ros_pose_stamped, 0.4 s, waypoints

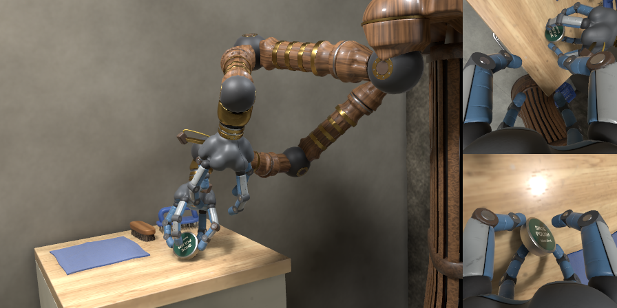R 655 244 46, 8 48 -87, 99 -15 0, 75, tips 0 -48 179, 43 0 178, 0 47 179, -43 0 178. L 512 356 210, 32 -32 -89, 76 -48 44, 93, tips 0 56 179, 56 0 179, 0 -56 179, -57 0 178. Camera 115 1513 476, 29 -95 -13, -96 -29 -6
right_pose: {position: {x: 0.6550, y: 0.2439, z: 0.0462}, orientation: {x: -0.734, y: -0.630, z: -0.192, w: 0.164}}
right_gripper: {position: 0.0754}
right_thumb: {thumb_x: 0.0000, thumb_y: -0.0476, thumb_z: 0.1787}
right_index: {index_x: 0.0425, index_y: 0.0000, index_z: 0.1776}
right_middle: {middle_x: -0.0003, middle_y: 0.0474, middle_z: 0.1790}
right_ring: {ring_x: -0.0425, ring_y: 0.0000, ring_z: 0.1776}
left_pose: {position: {x: 0.5121, y: 0.3564, z: 0.2103}, orientation: {x: 0.857, y: 0.460, z: 0.067, w: 0.223}}
left_gripper: {position: 0.0932}
left_thumb: {thumb_x: 0.0000, thumb_y: 0.0564, thumb_z: 0.1786}
left_index: {index_x: 0.0564, index_y: 0.0001, index_z: 0.1786}
left_middle: {middle_x: 0.0001, middle_y: -0.0563, middle_z: 0.1786}
left_ring: {ring_x: -0.0566, ring_y: -0.0002, ring_z: 0.1785}

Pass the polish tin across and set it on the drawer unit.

right_pose: {position: {x: 0.6527, y: 0.2327, z: 0.0389}, orientation: {x: -0.741, y: -0.637, z: -0.163, w: 0.136}}
right_gripper: {position: 0.0605}
right_thumb: {thumb_x: 0.0000, thumb_y: -0.0442, thumb_z: 0.1778}
right_index: {index_x: 0.0429, index_y: 0.0000, index_z: 0.1775}
right_middle: {middle_x: 0.0000, middle_y: 0.0426, middle_z: 0.1779}
right_ring: {ring_x: -0.0429, ring_y: 0.0000, ring_z: 0.1775}
left_pose: {position: {x: 0.5121, y: 0.3562, z: 0.2103}, orientation: {x: 0.857, y: 0.460, z: 0.067, w: 0.223}}
left_gripper: {position: 0.0933}
left_thumb: {thumb_x: 0.0000, thumb_y: 0.0562, thumb_z: 0.1786}
left_index: {index_x: 0.0565, index_y: 0.0001, index_z: 0.1786}
left_middle: {middle_x: 0.0001, middle_y: -0.0564, middle_z: 0.1785}
left_ring: {ring_x: -0.0567, ring_y: -0.0002, ring_z: 0.1784}
